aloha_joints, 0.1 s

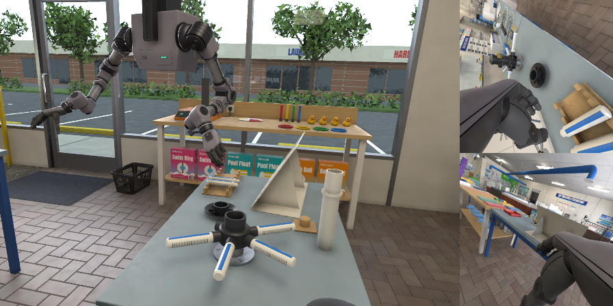R joints -51 58 106 -37 -39 133, 322 -526 213, 38 0 -93, 65 -71 27, 96, tips 15 -12 123, 26 105 124, 5 106 125, -16 106 122, -40 102 103. L joints -46 3 121 -37 -70 28, 119 393 151, -45 38 -81, -84 -48 24, 34, tips 15 -22 125, 23 -71 126, 5 -71 125, -11 -40 66, -27 -38 59. Torso joints 601. Base. Camera 1174 1000 497, -86 -45 -25, -48 88 4
[-0.808, 0.046, 2.113, -0.653, -1.226, 0.491, 0.35, 0.015, -0.022, 0.125, 0.023, -0.071, 0.126, 0.005, -0.071, 0.125, -0.011, -0.040, 0.066, -0.027, -0.038, 0.059, -0.897, 1.007, 1.850, -0.653, -0.678, 2.328, 1.00, 0.015, -0.012, 0.123, 0.026, 0.105, 0.124, 0.005, 0.106, 0.125, -0.016, 0.106, 0.122, -0.040, 0.102, 0.103, 0.601, 0.000, 0.000, 0.000]

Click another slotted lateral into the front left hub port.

[-0.831, 0.019, 2.043, -0.591, -1.085, 0.395, 0.35, 0.015, -0.022, 0.125, 0.022, -0.072, 0.126, 0.005, -0.072, 0.125, -0.011, -0.040, 0.066, -0.027, -0.038, 0.060, -0.897, 1.007, 1.850, -0.653, -0.678, 2.329, 1.00, 0.015, -0.012, 0.123, 0.026, 0.105, 0.124, 0.005, 0.106, 0.125, -0.016, 0.106, 0.122, -0.040, 0.102, 0.103, 0.601, 0.000, 0.000, 0.000]
